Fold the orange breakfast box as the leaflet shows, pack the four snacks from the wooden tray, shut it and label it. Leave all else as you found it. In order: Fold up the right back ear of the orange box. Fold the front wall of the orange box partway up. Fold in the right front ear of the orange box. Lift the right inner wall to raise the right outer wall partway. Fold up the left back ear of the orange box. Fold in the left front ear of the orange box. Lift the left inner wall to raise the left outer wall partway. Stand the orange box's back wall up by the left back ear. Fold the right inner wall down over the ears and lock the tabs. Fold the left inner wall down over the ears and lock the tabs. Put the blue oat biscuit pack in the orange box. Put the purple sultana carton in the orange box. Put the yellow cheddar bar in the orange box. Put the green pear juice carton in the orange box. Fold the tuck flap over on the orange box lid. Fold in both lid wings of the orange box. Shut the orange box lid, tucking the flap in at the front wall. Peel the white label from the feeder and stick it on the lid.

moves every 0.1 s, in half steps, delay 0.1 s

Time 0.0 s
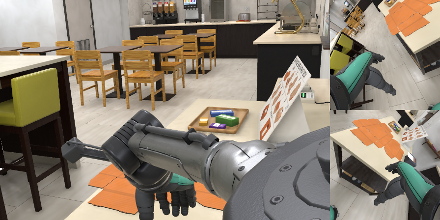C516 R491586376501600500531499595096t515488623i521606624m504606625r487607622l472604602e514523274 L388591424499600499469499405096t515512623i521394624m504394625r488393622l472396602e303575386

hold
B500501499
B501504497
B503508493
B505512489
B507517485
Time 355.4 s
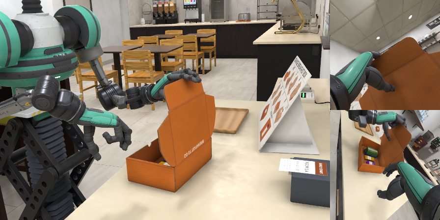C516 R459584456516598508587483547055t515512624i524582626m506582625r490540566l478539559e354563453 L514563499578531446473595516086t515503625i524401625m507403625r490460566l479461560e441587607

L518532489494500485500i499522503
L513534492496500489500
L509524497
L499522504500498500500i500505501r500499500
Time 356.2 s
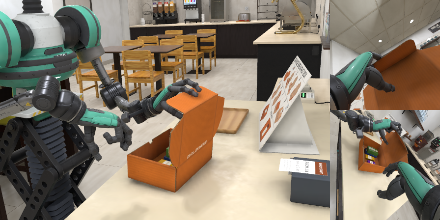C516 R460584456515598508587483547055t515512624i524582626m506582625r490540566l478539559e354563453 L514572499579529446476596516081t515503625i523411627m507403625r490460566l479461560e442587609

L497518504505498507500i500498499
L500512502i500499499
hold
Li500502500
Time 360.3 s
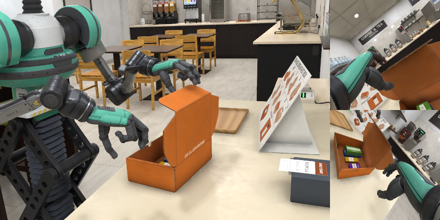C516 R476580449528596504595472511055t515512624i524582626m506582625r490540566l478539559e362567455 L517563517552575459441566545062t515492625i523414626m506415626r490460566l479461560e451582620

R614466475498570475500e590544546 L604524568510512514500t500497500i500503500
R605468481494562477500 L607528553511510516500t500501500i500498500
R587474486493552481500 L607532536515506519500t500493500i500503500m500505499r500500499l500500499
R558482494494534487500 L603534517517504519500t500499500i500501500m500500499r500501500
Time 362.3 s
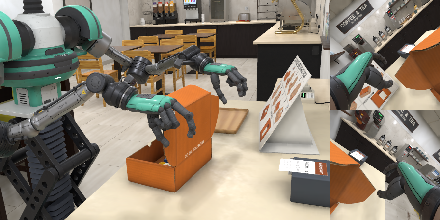C516 R501573444542589483583454468055t515512624i524582626m506582625r490540566l478539559e383576467 L550574529534589469434546559055t515488625i523418625m507418625r490460567l478461560e470564625

R491498517500502500500 L484500489
R496498526 L476498484
R499500532 L470498483
R495500530 L471498491
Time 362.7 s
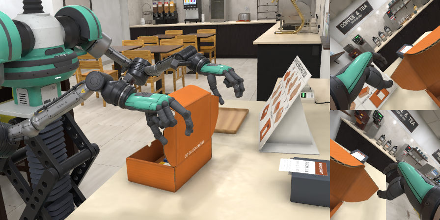C516 R500573448542589483583454467055t515512624i524582626m506582625r490540566l478539559e383577469 L546574526534589469434546559055t515488625i523418625m507418625r490460567l478461560e469566624

R489498529 L470498497
R485496528 L469498503
R483496530 L465498500t503500500
R484498534t506501501 L464498498
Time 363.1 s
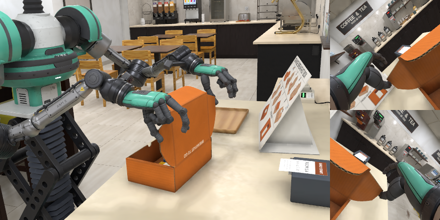C516 R497573453542589482583454467057t509510624i524582626m506582625r490540566l478539559e381579471 L540574527534589470434546560056t509489624i523418625m507418625r490460567l478461560e467568626

R489498539t508502501 L461498491t508499500
R492498545t512503501 L457498489t512497501
R496496550504498501500t516505501 L454496482500502502500t516495501
R500496551504496503500t517505501 L455498476501504504500t517495501
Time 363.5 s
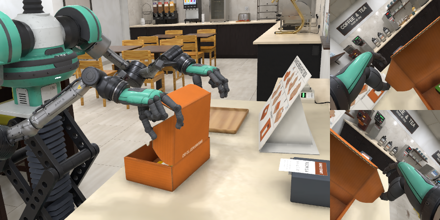C516 R495572460542589483583455468057t511510624i524582626m506582625r490540566l478539559e380581473 L532573525534589470434545560056t512489624i523418625m507418625r490460567l478461560e465569627

R506496546503488507500t512504500 L462498473505512505500t512496500
R513494543502478511500t508504500 L467494470509522510500
R512492538504470513500t504503500 L470490473509530510500
R506494537504466511500t502503500 L467494476507534509500t501499500
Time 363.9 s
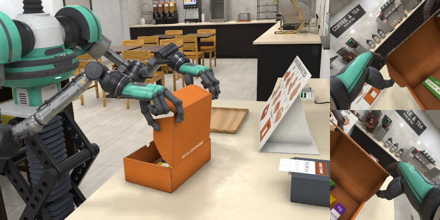C516 R497571469538592490589461479055t520512625i524582626m506582625r490540566l478539559e383579472 L525572521526592470441539570053t522486624i523418625m506418625r490460567l478461560e468567625

R492500533504466503500t501503500 L466500488502534502500t499500500i502500501
R481508531501468492500t500503500r500500501 L459510501494534497500t498501500
R472520534500470486500t499503500 L452520506489532494500t498501500i503497501
R470530533500474486500t498503500 L452530508487528494500t498501500i506496500
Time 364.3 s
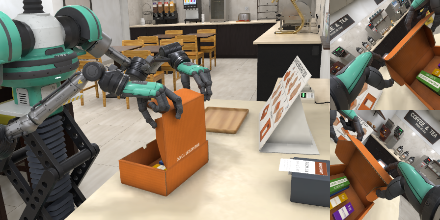C516 R493571475542591499591458499056t519511625i524582626m506582625r490540562l478539559e377578468 L520573521520591463457542580052t518487624i519421626m506418625r490460567l478461560e467565632

R473540528502480488500 L457536505489524496500t498501500i507496500
R480546521504486490500t499505500r500500504 L461540502492520497500t499501500i508496500
R490546512505490495500t500506500i501498500r500500505 L468538495496516499500t499501500i509496500
Rt500507500i501498500m500498500r500499506 Li509495500
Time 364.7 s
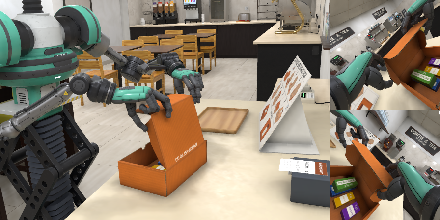C516 R488574479551586503586449509060t514509624i523585625m506582625r490542560l478539559e366579468 L514577525520586453467551579053t516488624i519420625m506418626r490460567l478461560e463565641

R508532501t501511500i501495500m500496499r500499505l501500499 Lt499501500i510495500
Rt503517500i500493500m500494499r500499502l501501497 Li510494501
Rt503518500i500492500m500495499r500500499 Li510492501
Rt503516500i500493500m500498500r500500499l501501497 Li509491501
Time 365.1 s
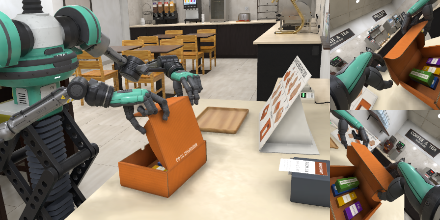C516 R487575479551586504585449510056t513509623i523585625m506576624r490543558l479540557e365578468 L514577525519586453467551579053t515488624i521422625m506418626r490460567l478461560e462565641

Rt503512500i501495500m500501500r500500499 Li510490501
Rt503509501i501496500m500503501l500500498 Li511489501
Rt502507501i501497500r500498500l500500498
R510524502t502506501i501498500m500503500r500497501 L489514482i512488500
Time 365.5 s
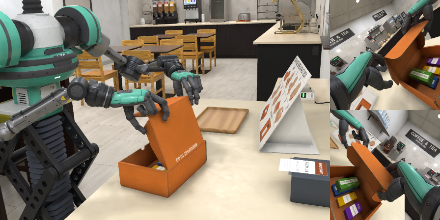C516 R487575479551586504585448510059t513508623i523585625m506578625r490545558l479540554e365578467 L514577525519586453467551579053t515488624i522422625m506418626r490460567l478461560e462565641

R508520499503502507500t502506501r500497502l500501500 L491512482i512488500
R508518499r500497503l500500502 L494510485i512487500
R507512497t503510501i501496500m500499500 L498506488i512486500
R505508497t503515500i501494500m500497500r500498501l501500500 L502504490i511485500
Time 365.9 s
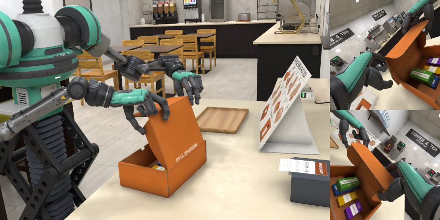C516 R487575479550586504586449510061t512507623i523586625m506580625r490543558l478540555e365578467 L515577525519586453467551580053t515488624i525422625m506418626r490460567l478461560e463564641

R503504494t503518500i501492500m500495500r500499499l501501498 L504502490i510485500
R501502494r500500499 L502498490i508485499
R499502492t502510500i501493500m500499500r500500498l500501498 L494498487500498498500i506486499
R497502491502502498500t502505501i501494500m500501500l500501498 L487498482498494498500i504487499
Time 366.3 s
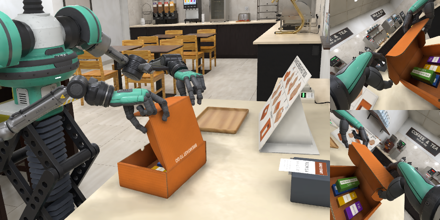C516 R487574477550587505586450509053t513514624i523587625m506576625r490544557l478541553e365577466 L516577524518587454467550580056t515488624i529417626m506418626r490460567l478461560e464564640

R497504491502504498500t501503501i501495500m500502500r500499500l500500499 L480498476496490497500i503488499
R495506491500504498500t501501501i501496500m500503500r500499501l501499501 L476496474494488497500i502489499
R498506489500504498500r500498503l501499502 L474496471494488497500i503490499
R496508485501504496500t501502500i500496500m500502500r500498503l501499503 L481500479496486497500i500501500e479530478
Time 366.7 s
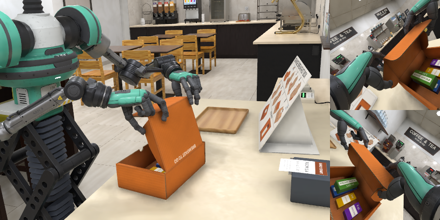C516 R486574476552586504585448508057t514512624i524587625m506579625r490542558l479540553e363578466 L512576520524585453462553576061t515489624i531406625m506418626r490460567l478461560e460570636

R496510485t500503500i500495500m500501500r500499503 L483502479496488497500i494509500
R496514485t499504500i500494500m500499500l500500501 L483502481i493511500
R496518487500500502500r500499500l500501499 L487506484502506500500
R496522489501498506500t500505500m500498500r500500499 L492512488506516503500i498504500
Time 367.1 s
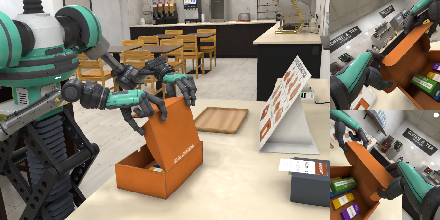C516 R485574474553585503584447507054t514513625i524584625m506579625r490542560l478540555e362577466 L509577516526584453459554574056t515489624i524417625m506418626r490460567l478461560e458573633

R497528491501496508500t500504500i500497500 L497514493508522503500
R501530494503496509500t500503500r500499501l501500500 L499514496510522504500
Rt501502500r500499502l501499501 L501508496506514503500
Rt501501500i500498500m500501500r500498504l501499502
